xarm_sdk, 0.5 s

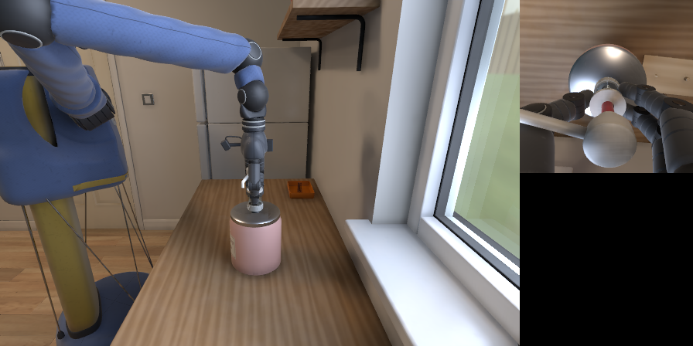R 417 -801 224, -1 0 -100, 51 86 -1, 30, tips 0 -27 176, 15 26 177, -15 26 177. Base. Camera 56 -1435 548, 48 81 -34, 86 -52 -1
arm.set_servo_cartesian([416.7, -801.5, 223.5, -179.7, -0.3, 149.4])
arm.set_gripper_position(170)
arm.move_thumb(0.0, -27.2, 175.9)
arm.move_index(15.2, 25.5, 177.2)
arm.move_middle(-15.2, 25.9, 177.2)
base.move(0.0, 0.0, 0.0)

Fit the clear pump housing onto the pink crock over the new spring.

arm.set_servo_cartesian([416.5, -799.2, 220.5, -179.5, -0.3, 95.4])
arm.set_gripper_position(87)
arm.move_thumb(0.0, 0.7, 164.4)
arm.move_index(15.2, 4.5, 169.9)
arm.move_middle(-15.2, 4.7, 169.8)
